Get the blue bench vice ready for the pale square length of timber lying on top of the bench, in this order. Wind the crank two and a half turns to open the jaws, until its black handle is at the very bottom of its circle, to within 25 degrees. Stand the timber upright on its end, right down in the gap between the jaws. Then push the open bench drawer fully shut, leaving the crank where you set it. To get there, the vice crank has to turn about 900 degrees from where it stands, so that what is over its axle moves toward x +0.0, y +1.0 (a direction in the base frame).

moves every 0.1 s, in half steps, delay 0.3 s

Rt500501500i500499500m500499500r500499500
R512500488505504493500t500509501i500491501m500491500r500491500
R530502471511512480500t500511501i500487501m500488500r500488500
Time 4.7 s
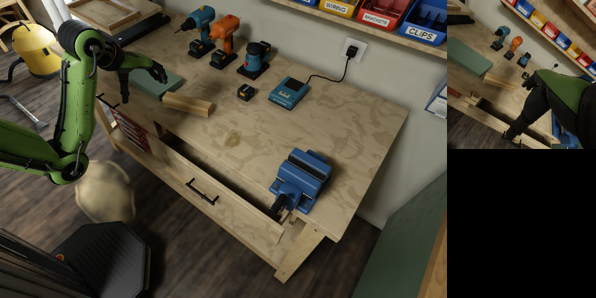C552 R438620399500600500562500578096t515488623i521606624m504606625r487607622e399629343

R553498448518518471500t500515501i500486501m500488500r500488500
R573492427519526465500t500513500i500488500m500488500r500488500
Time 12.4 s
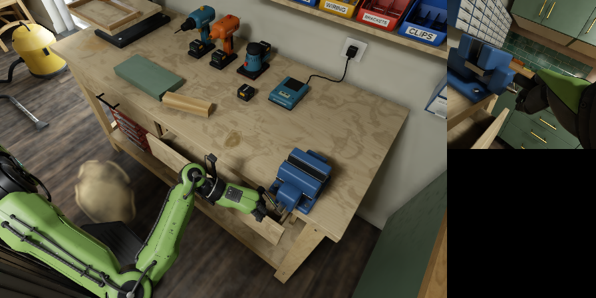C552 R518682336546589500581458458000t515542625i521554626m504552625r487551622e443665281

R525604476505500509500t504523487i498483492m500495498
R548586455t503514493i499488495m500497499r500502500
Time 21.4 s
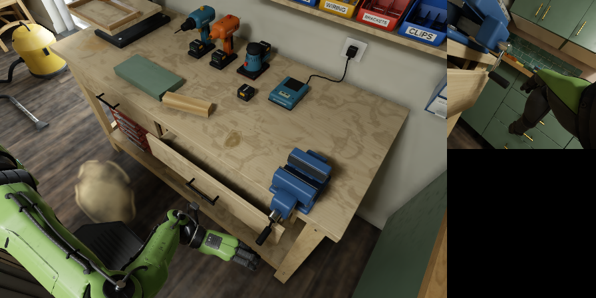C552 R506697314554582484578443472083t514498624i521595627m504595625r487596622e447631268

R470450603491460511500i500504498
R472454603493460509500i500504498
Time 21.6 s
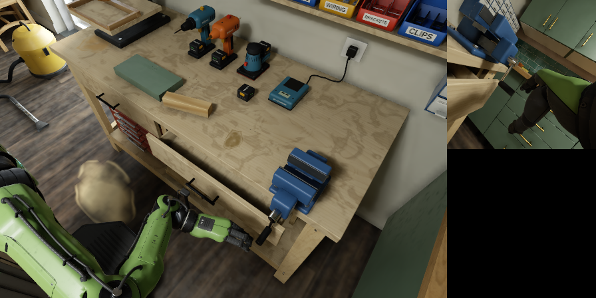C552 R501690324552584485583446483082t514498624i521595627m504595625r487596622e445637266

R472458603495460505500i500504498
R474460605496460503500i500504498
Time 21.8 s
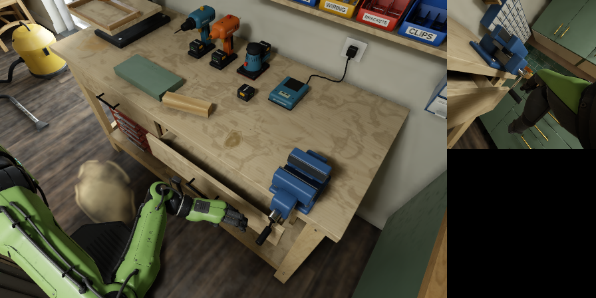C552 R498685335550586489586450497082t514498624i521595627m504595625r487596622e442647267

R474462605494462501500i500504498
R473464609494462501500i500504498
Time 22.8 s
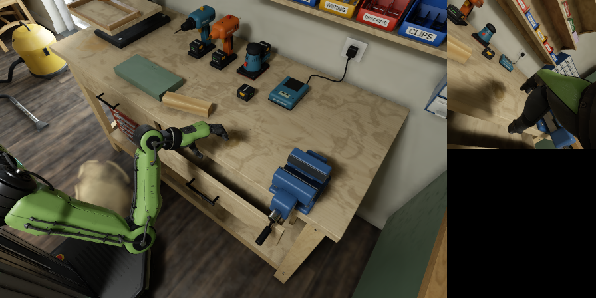C552 R483667393545589508568460561082t514498624i521595627m504595625r487596622e430690329

R465472622484460502500i500504498
R463478622482460504500i500504498
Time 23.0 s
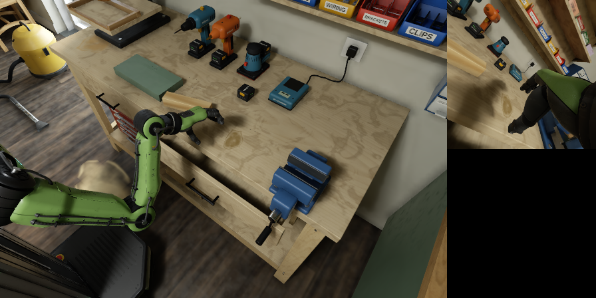C552 R479663406543590509559464572082t514498624i521595627m504595625r487596622e427688345

R458484621482460504500i500504498
R454494620482462504500i500504498
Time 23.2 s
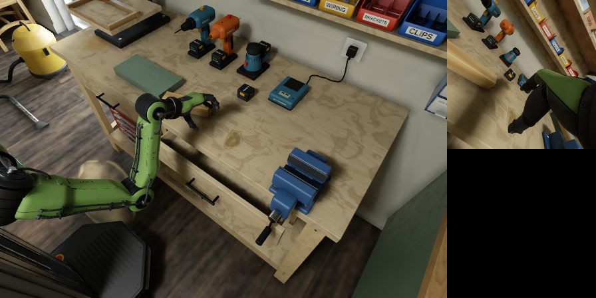C552 R476660418541591510548469582082t514498624i521594627m504595625r487596622e424683358

R451508614484464504500i500504498
R450530592489472506500i500505498
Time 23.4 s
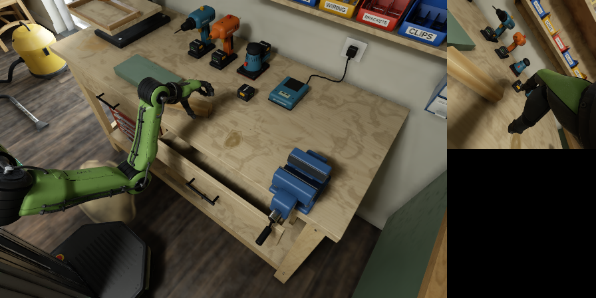C552 R471659431538592509536476590082t514498624i521594627m504595625r487596622e421677369

R454550563495480505500i500505498
R464556531501490504500i501505498
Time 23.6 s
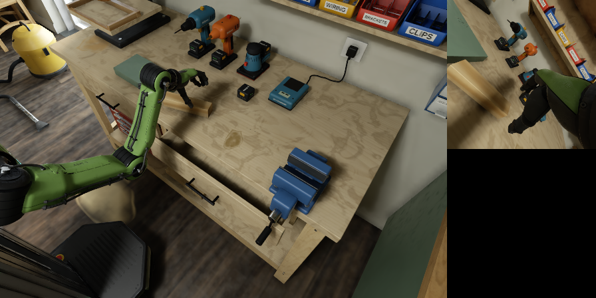C552 R466659443535593508524483596082t514498624i521594627m504595625r487596622e418671376

R475548510503496504500i501504498
R488528500i501504498
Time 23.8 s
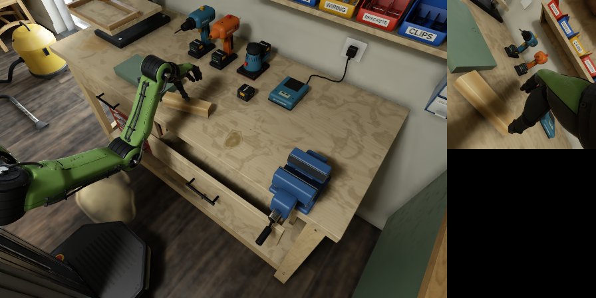C552 R461664450533594508517486598082t514498624i521595627m504595625r487596622e414671379

Ri500504498
Ri500504498
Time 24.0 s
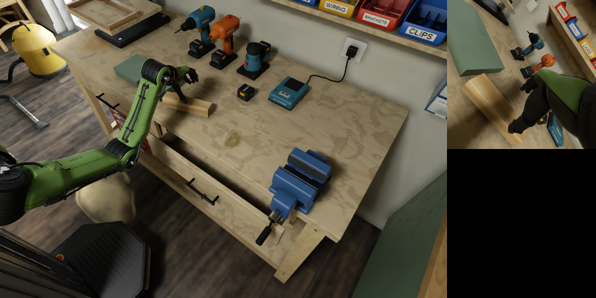C552 R459669451532594509515485598082t514498624i521595627m504595625r487596622e411674379

Ri500504498
R498504500t501504500i500505498m500495500r500496500
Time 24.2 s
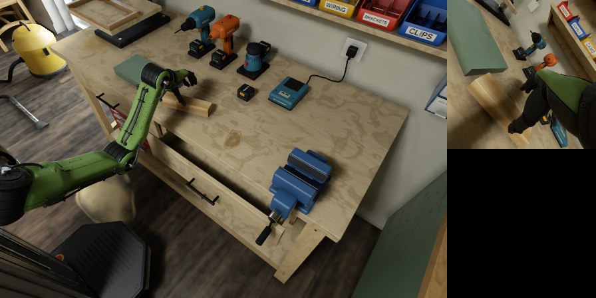C552 R458670451532594510515485598082t514498624i521594627m504595625r487596622e410675378

R496524501i500498498
R496542501t500504500m500495500r500496500
R496552503t500503500i500497498r500497500
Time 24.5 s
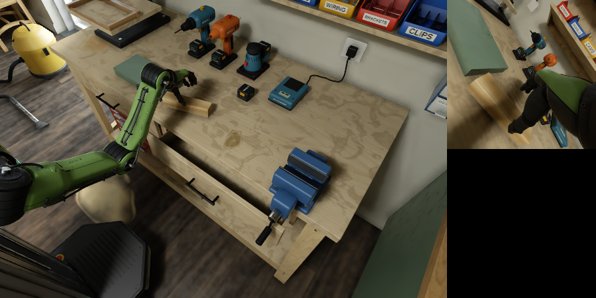C552 R458670451531594510515485598081t515499625i521594627m504595625r487595622e410675378

R496550503t500505500i500505499m500498500
R498546500t501521499i500495501m500493499
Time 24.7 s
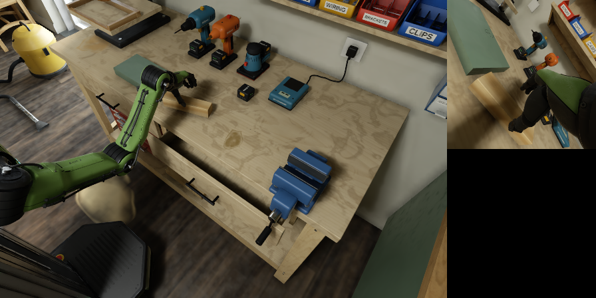C552 R458675451531594510515485598075t515502625i521592627m504591625r487592622e409677377

R500536500t500505500i500496500m500498500
R500520500t501515499i500486500m500496500
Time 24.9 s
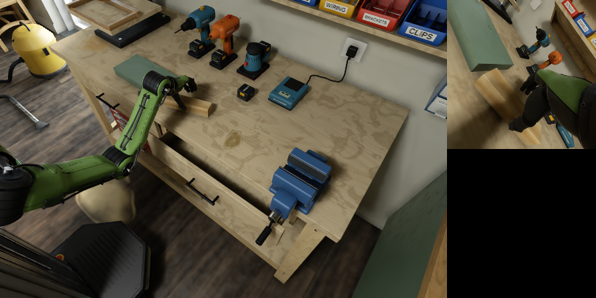C552 R457680452531595510515485598073t515504625i521593626m504590625r487591622e407679375

Rt499488500i500500499m500504501
Rt500490500
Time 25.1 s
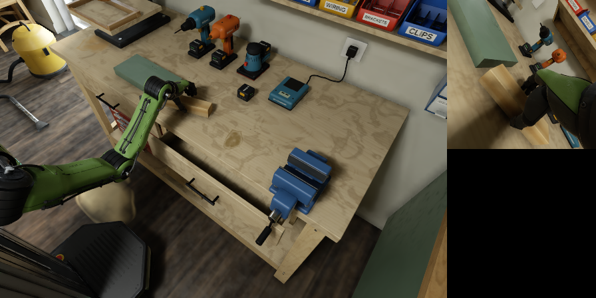C552 R457684452531594510515485598058t516515624i521590626m504586625r487590622e406681374

Rt499487500
Rt500495500
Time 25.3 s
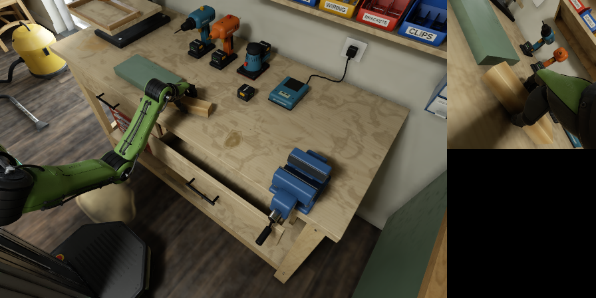C552 R457685452531594510515485598055t516516624i521584626m504586625r487590622e406682373

Rt500505500i500495500m500495500r500496500
Rt500511500i500488500m500488500r500489500
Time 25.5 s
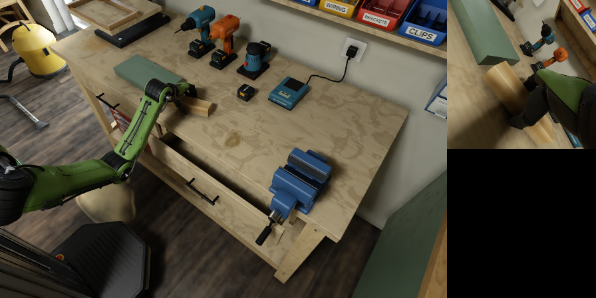C552 R457685452531594510515485598069t515505625i521589625m504589626r487590622e406682374

Ri500488500m500488500r500489500
Rt500510500i500488500m500488500r500488500
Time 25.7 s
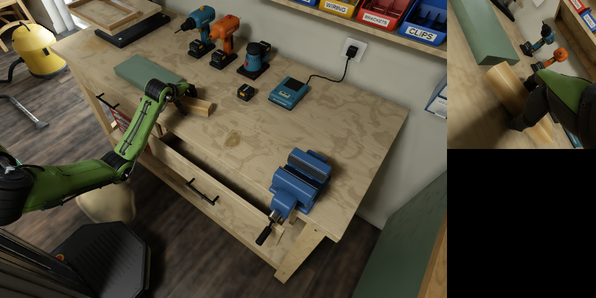C552 R457685452531594510515485598069t515504625i521589625m504589626r487590622e406682374

Rt500510500i500488500m500487500r500488500
Rt500509500i500496500m500494500r500489500
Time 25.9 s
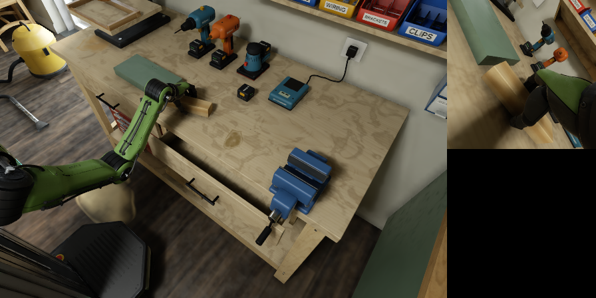C552 R457685452531594510515485598052t515513625i521579625m504579626r487581622e406682374

Rt500500499i500499499m500499499r500494500
Rt501519496i500490498m500496498r500497499
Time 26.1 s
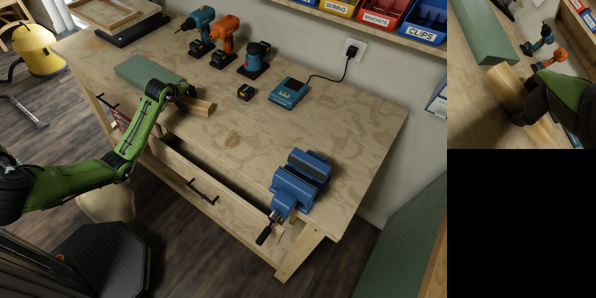C552 R457685452531594510515485598044t515516625i521575626m504573626r487575622e406682374

Rt503536489i499480495m501490496r501494498
Rt505546482i499474492m501487495r501493498
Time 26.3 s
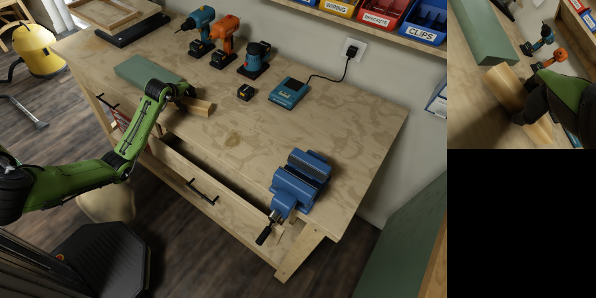C552 R457685452531594510515485598044t515515625i521575625m504573626r487570622e406682374

R500500500500500500500t504544483
Rt504546482i500472491m500485495
hold
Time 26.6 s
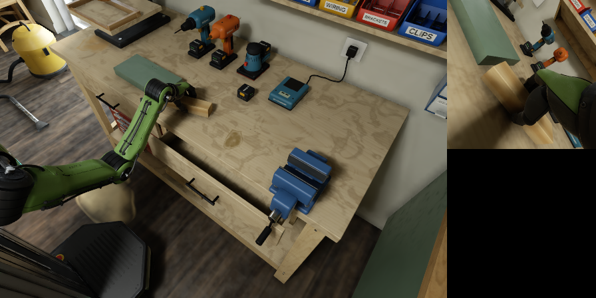C552 R457685452531595510515485598041t515517624i521574625m504572625r487570622e406682374

hold
hold
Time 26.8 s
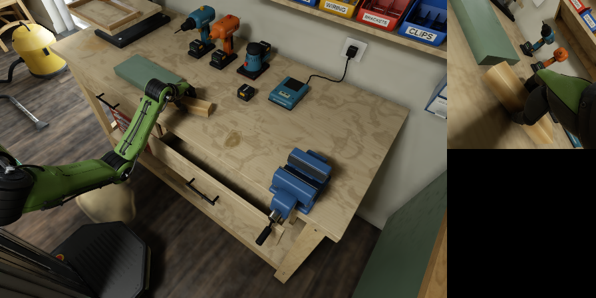C552 R457685452531595510515485598040t516518624i521574625m504572625r488570622e406682374

hold
R498500500
R498492500
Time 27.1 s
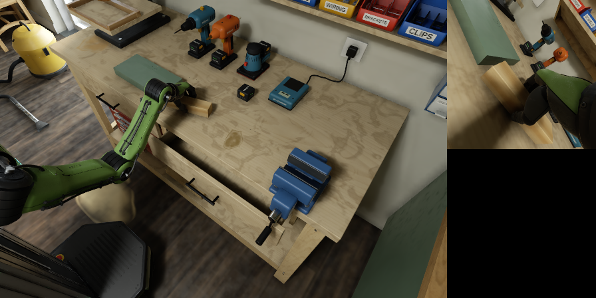C552 R457685452531595510515485598040t516518624i522573625m504571625r488570622e406681374

R498482500
R498466498
R495454497
R493446493
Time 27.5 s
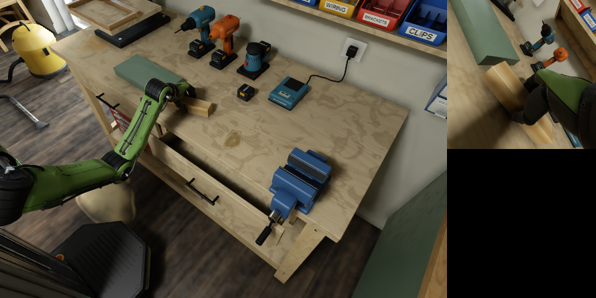C552 R457684452531595509515485598040t516518624i522573625m504571625r488569622e407681374

R491446491
R493456491500500500500
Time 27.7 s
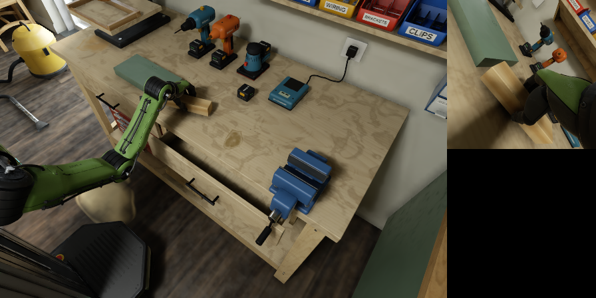C552 R457681451531595510515485598040t516518624i522573625m504571625r488569622e407679375

R493470493
R495486497
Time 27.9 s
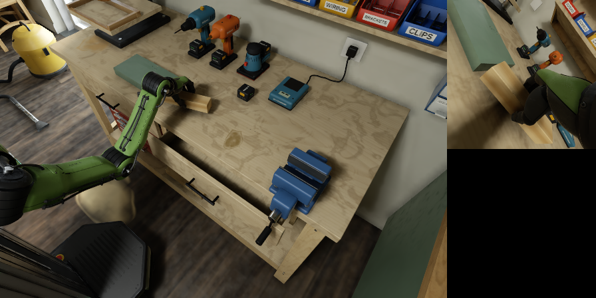C552 R457675450531595510515485598040t516518624i522573625m504571625r488569622e408677377

hold
R500498500500500500500
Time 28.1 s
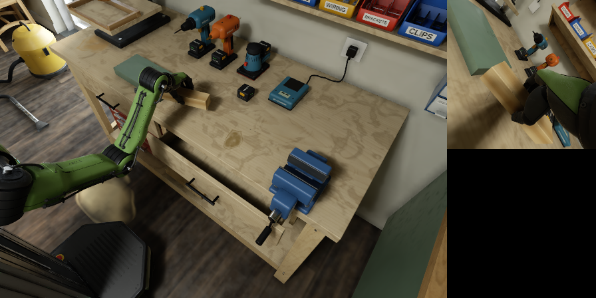C552 R456671450531595510515485598040t516518624i522573625m504571625r488569622e409676377

hold
R503494495502502500500
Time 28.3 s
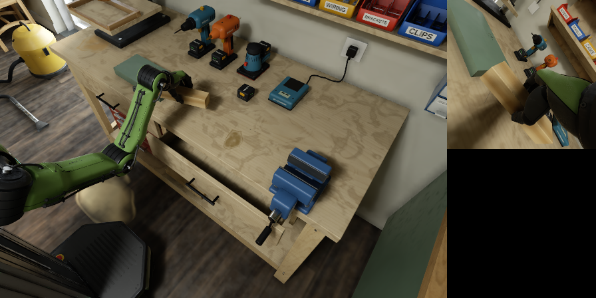C552 R455670449531595510515485598040t516518624i522573625m504571625r488569622e409676378

R521484479510514499500
R542470456520526499500
R561456435528538498500
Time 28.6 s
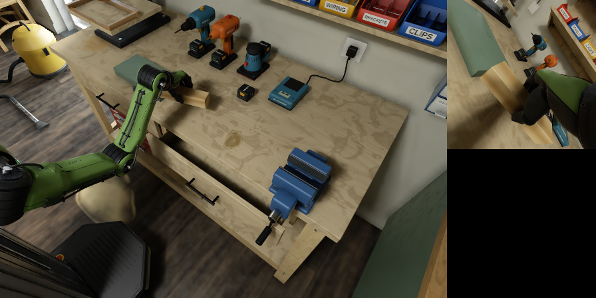C552 R456670449531595510515485598040t516518624i522573625m504571625r488569622e409676377

R574448421534544499500
R579444416536546499500
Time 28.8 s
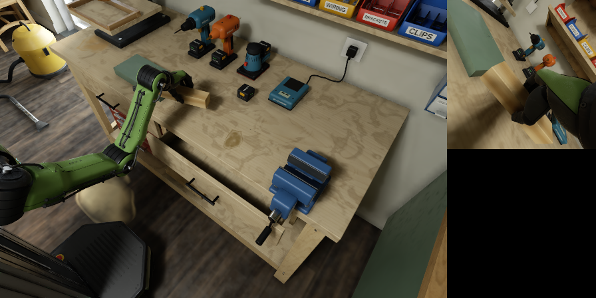C552 R458668447532594513521480596040t516518624i522573625m504571625r488569622e411678375

R579444414538546501500
R581442414539546503500t502546481m501486496
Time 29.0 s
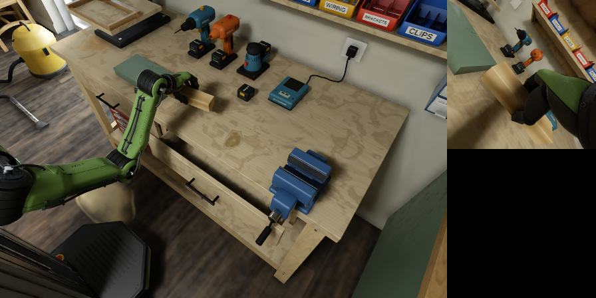C552 R465663440534592518534470589040t516518625i522573625m504571625r488569622e416680369

R580446412539544505500
R579444412541542504500
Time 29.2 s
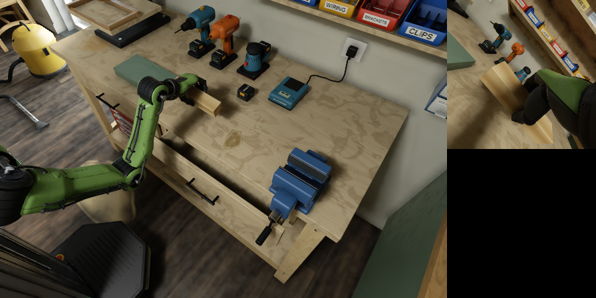C552 R474657431538589525548458577040t516518625i522573625m504571625r488569622e422682362

R579444412541542504500
R579444412541540506500t503546482i498474492m500487496
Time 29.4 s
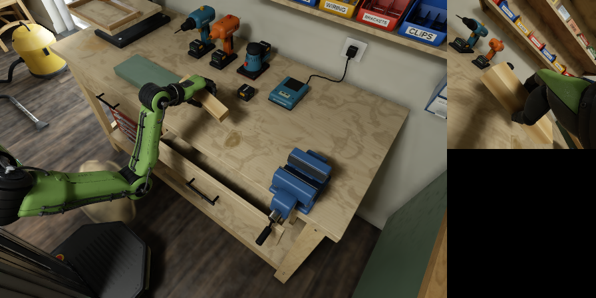C552 R482651423541586531560449562040t516517624i522573625m504571625r488569622e429682354

R579446412543538506500t503545483i498475492
R578446410546538508500
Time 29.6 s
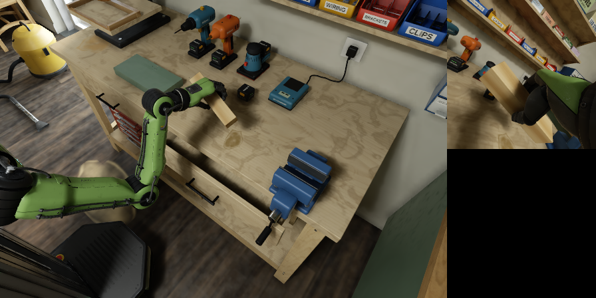C552 R490645414545581537569442544040t515517624i522572625m505571625r488569622e436680345

R578448410546538508500t503543484
R578448410548536507500
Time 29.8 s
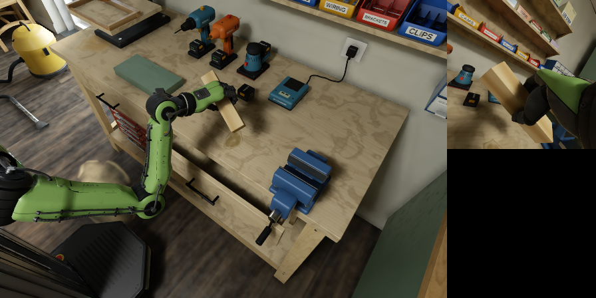C552 R499640406548577543575439524040t515517625i521573625m504571625r488569622e442677337

R578450410549534507500
R578452408551534505500i500476493m501488496
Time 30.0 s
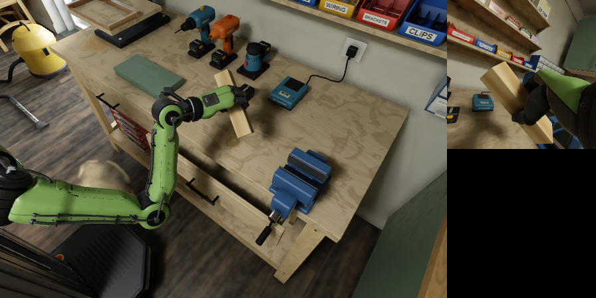C552 R507634397552571548579439504040t515517625i520573625m504571625r488569622e447673328

R578456406553532505500
R578462406557530504500
